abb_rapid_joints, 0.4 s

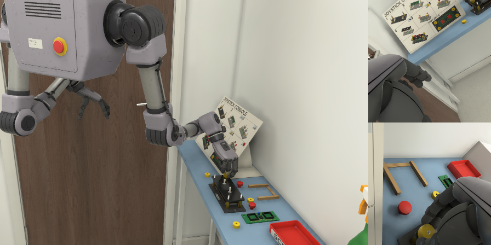R joints 11 4 70 -30 -95 113, 412 -413 865, 0 0 -100, -39 -92 0, 20, tips 15 30 124, 22 64 126, 5 66 126, -11 40 66, -27 38 59. L joints -17 -2 139 25 -94 -39, 320 189 1019, 0 0 -100, -70 72 0, 96, tips 15 12 123, 26 -105 124, 5 -106 125, -16 -106 122, -40 -102 103. Torso joints 615. Base. Camera -721 -684 1484, 87 37 -34, 41 -91 6
T_ROB_R: MoveAbsJ [10.7,4.3,69.8,-30.1,-94.8,112.7], vmax, fine, tool0;
T_ROB_R: g_MoveTo 20.3;
T_ROB_R: Set_thumb [15.3,29.6,124.3];
T_ROB_R: Set_index [21.9,63.6,126.2];
T_ROB_R: Set_middle [5.0,66.3,125.6];
T_ROB_R: Set_ring [-11.3,40.0,65.7];
T_ROB_R: Set_little [-27.1,37.7,59.3];
T_ROB_L: MoveAbsJ [-17.4,-1.6,139.2,24.7,-94.2,-38.6], vmax, fine, tool0;
T_ROB_L: g_MoveTo 96.0;
T_ROB_L: Set_thumb [15.0,12.0,123.1];
T_ROB_L: Set_index [25.9,-105.4,124.4];
T_ROB_L: Set_middle [5.0,-106.2,125.3];
T_ROB_L: Set_ring [-16.1,-106.4,121.7];
T_ROB_L: Set_little [-39.7,-102.0,103.2];
Set_torso [614.7];
Set_base [0.0,0.0,0.0];

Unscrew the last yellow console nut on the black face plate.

T_ROB_R: MoveAbsJ [-2.4,6.4,84.7,-29.9,-72.4,78.7], vmax, fine, tool0;
T_ROB_R: g_MoveTo 1.5;
T_ROB_R: Set_thumb [16.7,46.6,118.7];
T_ROB_R: Set_index [20.9,53.5,123.0];
T_ROB_R: Set_middle [5.0,55.7,122.2];
T_ROB_R: Set_ring [-11.3,40.0,61.8];
T_ROB_R: Set_little [-27.1,37.7,56.0];
T_ROB_L: MoveAbsJ [-17.4,-1.7,139.2,24.7,-94.3,-38.6], vmax, fine, tool0;
Set_base [0.0,-0.1,0.0];
